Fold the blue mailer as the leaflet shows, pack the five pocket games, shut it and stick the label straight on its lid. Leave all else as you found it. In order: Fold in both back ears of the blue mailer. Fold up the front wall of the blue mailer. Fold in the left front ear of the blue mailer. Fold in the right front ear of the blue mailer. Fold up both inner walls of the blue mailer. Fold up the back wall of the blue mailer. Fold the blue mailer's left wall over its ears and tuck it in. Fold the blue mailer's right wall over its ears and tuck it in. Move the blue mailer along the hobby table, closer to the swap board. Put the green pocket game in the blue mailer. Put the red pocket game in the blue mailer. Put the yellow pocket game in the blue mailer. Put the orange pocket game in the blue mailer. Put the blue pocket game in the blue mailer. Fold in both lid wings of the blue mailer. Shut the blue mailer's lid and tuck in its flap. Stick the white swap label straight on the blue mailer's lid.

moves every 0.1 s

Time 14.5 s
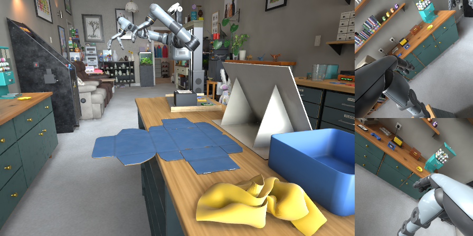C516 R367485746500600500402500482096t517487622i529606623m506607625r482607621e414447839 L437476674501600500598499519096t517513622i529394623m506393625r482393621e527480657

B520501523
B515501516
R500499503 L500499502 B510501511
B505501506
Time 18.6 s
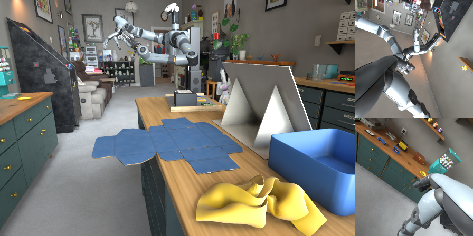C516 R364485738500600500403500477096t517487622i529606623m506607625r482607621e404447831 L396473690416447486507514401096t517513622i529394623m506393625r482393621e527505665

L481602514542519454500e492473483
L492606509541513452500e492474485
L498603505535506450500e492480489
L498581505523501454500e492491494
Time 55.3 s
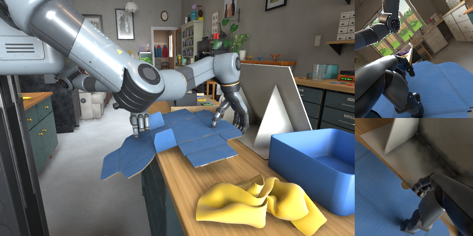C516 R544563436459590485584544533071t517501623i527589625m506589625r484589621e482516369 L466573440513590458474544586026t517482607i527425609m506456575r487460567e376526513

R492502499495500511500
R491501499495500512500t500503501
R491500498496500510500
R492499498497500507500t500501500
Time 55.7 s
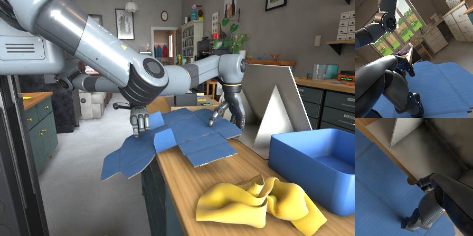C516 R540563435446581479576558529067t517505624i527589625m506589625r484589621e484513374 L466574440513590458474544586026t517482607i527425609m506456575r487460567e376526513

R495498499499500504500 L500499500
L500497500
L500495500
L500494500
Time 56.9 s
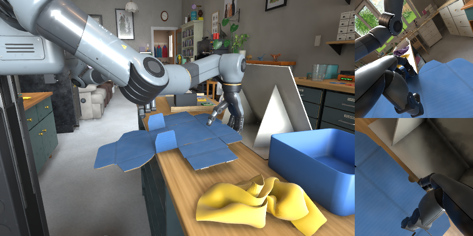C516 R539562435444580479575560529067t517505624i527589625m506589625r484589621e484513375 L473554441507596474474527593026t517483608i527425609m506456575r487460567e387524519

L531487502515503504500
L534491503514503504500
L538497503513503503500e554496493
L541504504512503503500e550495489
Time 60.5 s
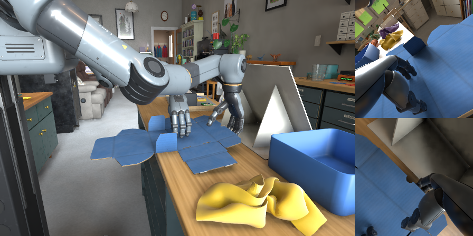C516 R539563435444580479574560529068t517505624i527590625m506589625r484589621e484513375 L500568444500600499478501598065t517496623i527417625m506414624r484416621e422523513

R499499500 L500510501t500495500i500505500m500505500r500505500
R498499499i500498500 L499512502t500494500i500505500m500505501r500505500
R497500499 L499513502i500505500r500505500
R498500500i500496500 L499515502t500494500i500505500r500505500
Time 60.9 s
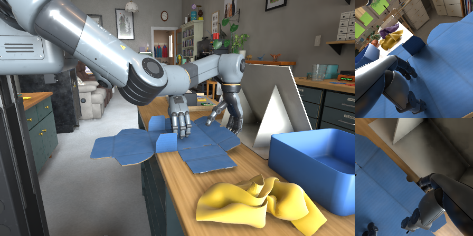C516 R538562435444580479575560529069t517505624i528592624m506589625r484589621e484513374 L500569443501600499478501598060t517495623i526423625m506415624r485422621e421524512

R499499500i499495500 Li500505500m500505501r500505500
Ri499494500 Li500505500r500505500
Lr500505500
L499514504i500505500m500505501r500505500
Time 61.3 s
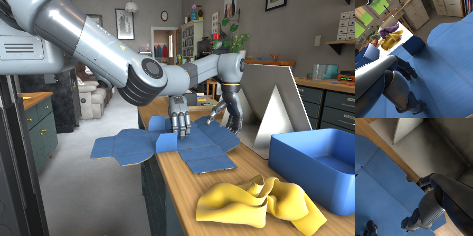C516 R538562435444580479575560529068t517505624i528590624m506589625r484589621e484514374 L500569443501600499478501598060t517496623i526424625m506416624r485428621e421524512

R499499500500500499500i499495501 Lr500505500
R494494497501501496500 Li499506500r500505500
R488489495503502493500 Lt500497500m500505500r500505500
R485487494504501491500i499494501 Lm500501500r500505500
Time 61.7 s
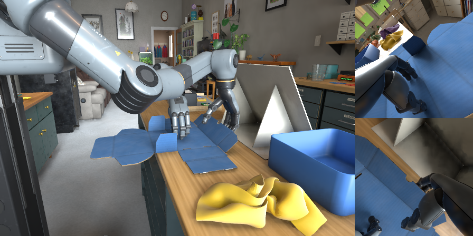C516 R534559434450585482580553529068t517505624i527589625m506589625r484589621e481517369 L500569443501600498478502598059t517496623i526424625m506417625r486434621e421524512

R483489493504500490500 Li499507500r500505500
R482491494504500490500e485513474 Lm500499500r500505500
R481494495503500490500 Lr500505500
R480496495503500490500i499493500 Li499508499r500505500
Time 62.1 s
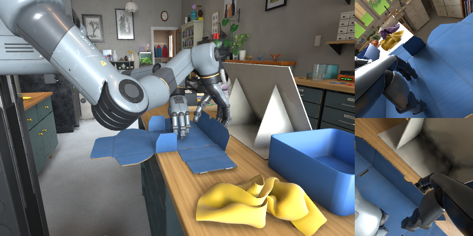C516 R527555431465593487587537531069t517505624i528591625m506590625r484589621e475523358 L500569443501600498478502597059t517496623i526424626m506418624r486440621e421524512

R479498494504500490500i499492500 Li499509499r500505500
R479501494504500491500 Lr500505500
R479504495503500492500i499491500 Li499508499r500505500
R480506496502500493500 Lr500504500
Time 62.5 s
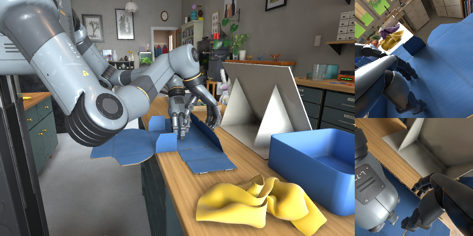C516 R519556429479597493592523533068t517505624i527589625m506589625r484589621e466528349 L500569443501600498478502597059t517496623i526425625m506417624r487446621e421524512

R481508496502499494500 Lr500503500
R483511497502499496500 Lt500496500i500503499r500499500
R486513497501500497500 Lt501478499i499512497m500505499r498480500
R492510499 Lt502462495i498521495m500510499
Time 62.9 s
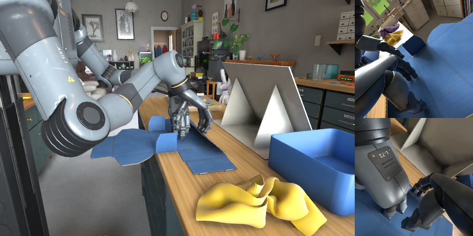C516 R513559428487599495593514533068t517505624i527589625m506590624r484589621e458530343 L500569443500600499478501597055t517494623i526426624m506420624r486438621e422524512

R496509500 Lt504452489i498528492m500512497
R498510500 Lt504453487i498522493m500512498r500498500
R498511500 Lt504458486i499514496m500512498r501507500
Rm500499500 Lt502481492i499511498m500510500r501510500
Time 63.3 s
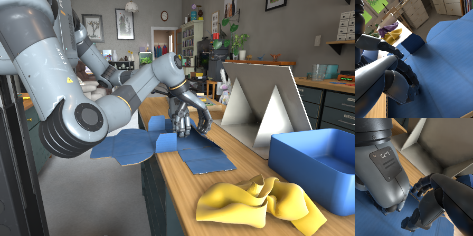C516 R513560428488599496593513533067t517505624i527587624m506589625r484589621e458531343 L500571443501600500478500597000t517457617i524448620m506435620r486434620e421524512

Lt503483492i499515495m500508500r501508501
Lt504480491i499515495m500508500r501508500
Ri499495501 Lt505478489i499517494m500507499r501507500
Lt505477488i498518493m500506499r501506500
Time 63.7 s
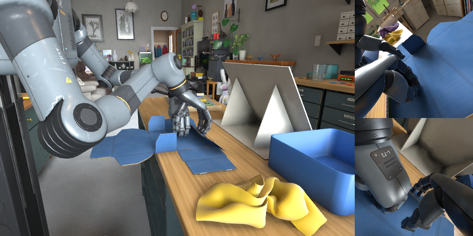C516 R513560428488599496593513533067t517505624i527588625m506589624r484589621e457531343 L500570443501600499478501597000t515457619i524451621m506445620r487444621e422524512

Lt506476487i498520492m500505499r501506500
Lt506475487m500505499
Ri500495500 Lt507475487m500505499
Rm500498500 Lt508474486i499518490m500506498
Ri500496500 Lm500507498
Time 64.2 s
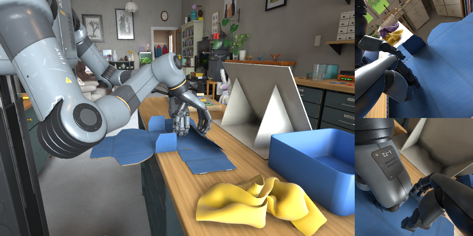C516 R513560428488599496593513533067t517505624i527588625m506589624r484589621e457531343 L500570443500600499478501597000t513455618i523454622m506446622r487449621e422524512

R497509499
R495510498 Lt508475486
R493510497498499503500 Lt508474486m500508497
R492510497
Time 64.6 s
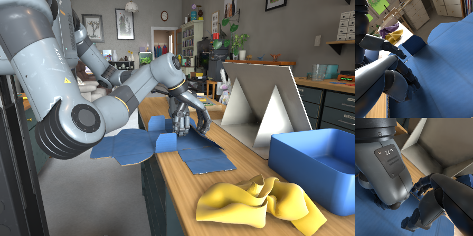C516 R512560427488599496593512534070t517505624i528591624m506592624r484589621e457531342 L500570443500600499478501597000t513454619i523454622m506446623r487449621e422524512

R492511497i499494501m500495501
Rm500493501 Lm500509496
Ri499491502m500492501
Ri499490501m500490500
Ri499489501m500489500
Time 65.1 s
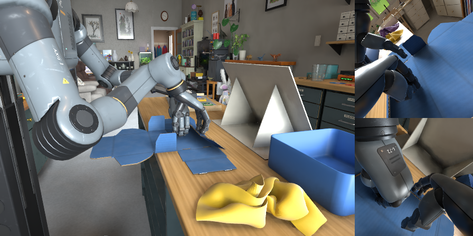C516 R511560427489599496593512534071t517505624i528592625m506594625r484589621e456531341 L500570443500600499478501597000t513454619i523454622m506446623r487449621e422524512

Rm500489500
Ri499489500m500488499 Lt509474485
R496509499i499488500
R500502499m500487499
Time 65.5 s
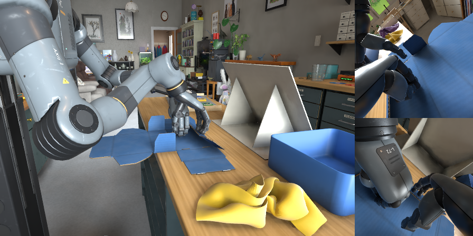C516 R511560427489599496593512534069t517505624i527590625m506591624r484589621e456531341 L500570443500600499478501597000t513454619i523455622m506446623r487449621e421524512

R505495501i499489500
R512491503
R517491505m500495500
R521493506500500500500i500498500m500503501
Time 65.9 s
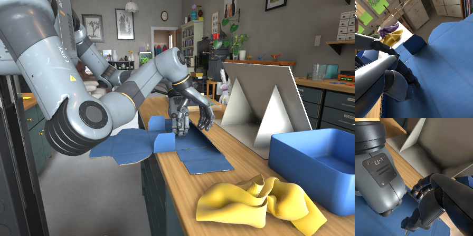C516 R515556428486599495593515534059t517505624i527581625m506580624r484589621e460530345 L500570443500600499478501597000t513454619i523455622m506446623r487449621e421524512

R523495506501498499500i500501500m500508501
R523496503501493497500i500503500m500508500e513491498
R522497500501490496500i500504500
R514498500i500504500
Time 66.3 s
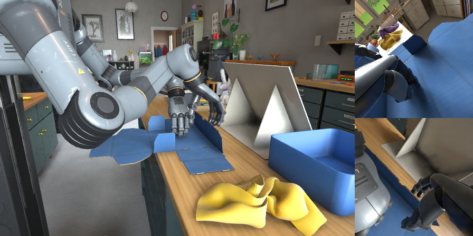C516 R525554429490599495590511542064t517505624i527584625m506588625r484589621e466526345 L500570443500600499478501597000t513454619i523455622m506446623r487449621e421524512

R505500500501498500500i500504500m500501500
R501501501i500503500
R501501501500500500500i500502500
hold
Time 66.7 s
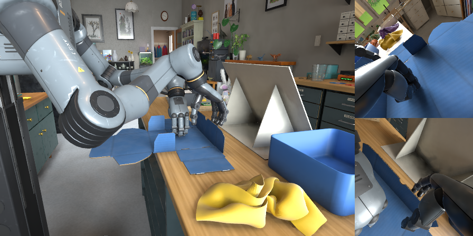C516 R526553429491599496589510544067t517505624i527588625m506589624r484589621e466526344 L500570443500600499478501597000t513454619i523455622m506446623r487449621e421524512

hold
R506491499502494497500t500495500i501506500m500505500r500505500
R510482497504488494500t500489500i501511500m500511500r499511500
R511484496505486494500t500485498i501514499m500516500r499512500
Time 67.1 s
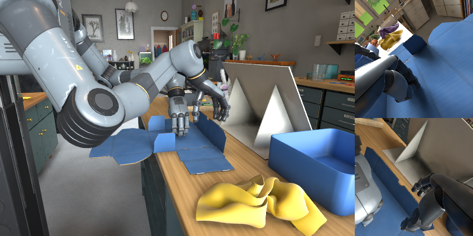C516 R528549428496600498585504552077t517500624i528594625m506594625r483594621e466525341 L500570443500600499478501597000t513454619i523455622m506446623r487449621e421524512

R509490497506485496500t500487498i501511499m500513500r499512500
R508492498507485497500i501507499m500508500r499508500
R508493498508485497500
R508493498508484497500
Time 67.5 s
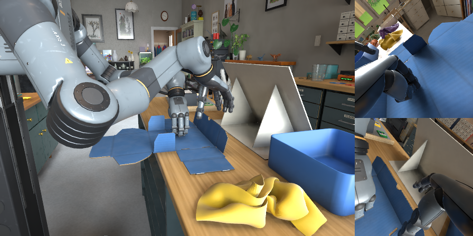C516 R531544427501600508571494570096t517487622i529605624m506607625r482606621e466522334 L500570443500600499478501597000t513454619i523455622m506446623r487449621e421524512

R508494497507484498500
R509495497507485498500
R509496498507485497500
R508498498507485497500
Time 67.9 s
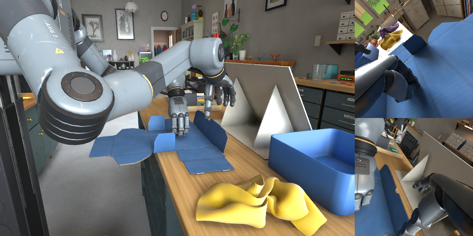C516 R534542426502598519552483584096t517487622i529604624m506607625r482607621e467517329 L500570443500600499478501597000t513454619i523455622m506446623r487449621e421524512

R508499498507485497500
R509500498507485498500
R509500498507485498500
R509500498507485497500
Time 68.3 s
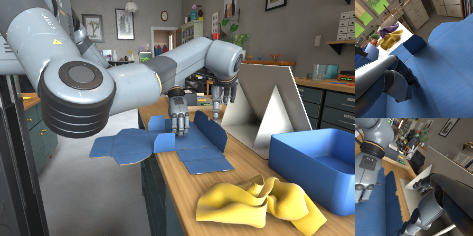C516 R537541425501595530530471591096t517487622i529604624m506607625r482607621e469514327 L500570443500600499478501597000t513454619i523455622m506446623r487449621e421524512

R509500498507484497500
R509500498507484497500
R509501498507485498500
R509501499507485498500
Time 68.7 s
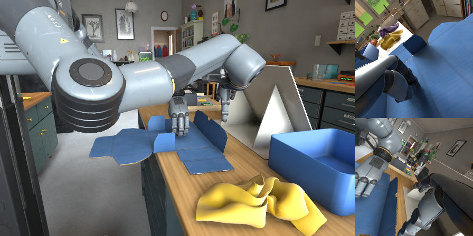C516 R540540424497592540507460591096t517487622i529604624m506607625r482607621e472514331 L500570443500600499478501597000t513454619i523455622m506446623r487449621e421524512

R509501499507484497500
R509501498507484497500
R509502498506486498500
R506501500504491499500
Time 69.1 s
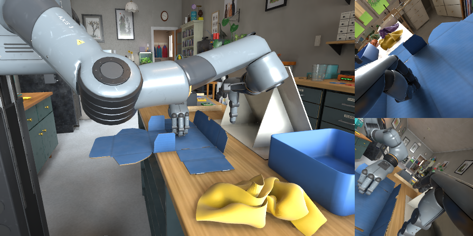C516 R543540423490587548484451586096t517487622i529604624m506607625r482607621e478513338 L500570443500600499478501597000t513454619i523455622m506446623r487449621e421524512

hold
hold
hold
hold
R502502501
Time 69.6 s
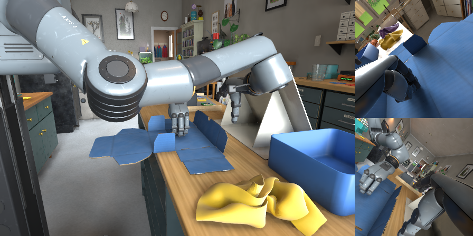C516 R543540423489586549482449584096t517487622i529604624m506607625r482607621e479512340 L500570443500600499478501597000t513454619i523455622m506446623r487449621e421524512

R503503502
R503503502
hold
hold
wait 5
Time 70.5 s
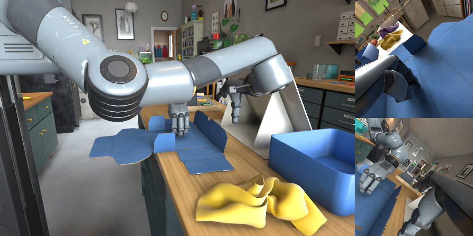C516 R543540423489586549482450584096t517487622i529604624m506607625r482607621e479512340 L500570443500600499478501597000t513454619i523455622m506446623r487449621e421524512

hold
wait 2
R501513499
R500525497500499500500
R500529498
